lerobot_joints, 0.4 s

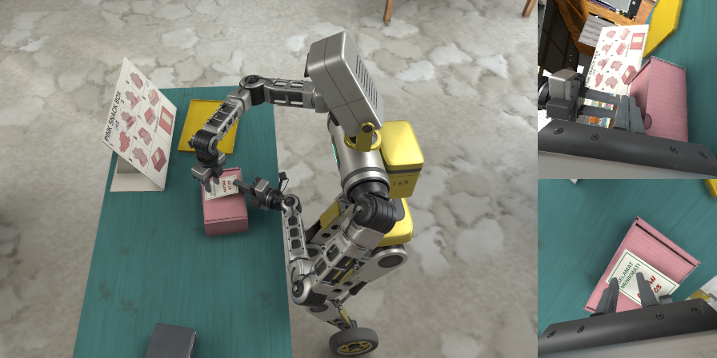R joints 81 26 -81 87 82 -95 102, 484 -99 110, 0 0 -100, -67 -74 0, 31. L joints 37 21 -86 115 -40 -53 -7, 402 -104 97, 79 -60 -10, -13 -1 -99, 0. Torso joints 379. Base. Camera 386 942 1422, -5 -62 -78, -100 10 -1
{"right_j1.pos": 81.5, "right_j2.pos": 26.4, "right_j3.pos": -80.6, "right_j4.pos": 87.0, "right_j5.pos": 82.2, "right_j6.pos": -95.2, "right_j7.pos": 101.6, "right_grip.pos": 28, "left_j1.pos": 37.0, "left_j2.pos": 20.9, "left_j3.pos": -85.9, "left_j4.pos": 115.2, "left_j5.pos": -39.7, "left_j6.pos": -53.4, "left_j7.pos": -6.6, "left_grip.pos": 0, "t1.pos": 379.4, "forward.pos": 0.0, "left.pos": 0.0, "turn_left.pos": 0.0}

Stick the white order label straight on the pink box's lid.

{"right_j1.pos": 78.6, "right_j2.pos": 26.5, "right_j3.pos": -81.4, "right_j4.pos": 86.7, "right_j5.pos": 79.8, "right_j6.pos": -92.7, "right_j7.pos": 101.2, "right_grip.pos": 28, "left_j1.pos": 36.7, "left_j2.pos": 20.9, "left_j3.pos": -85.9, "left_j4.pos": 114.4, "left_j5.pos": -40.3, "left_j6.pos": -52.8, "left_j7.pos": -6.0, "left_grip.pos": 0, "t1.pos": 380.0, "forward.pos": 0.0, "left.pos": 0.0, "turn_left.pos": 0.0}
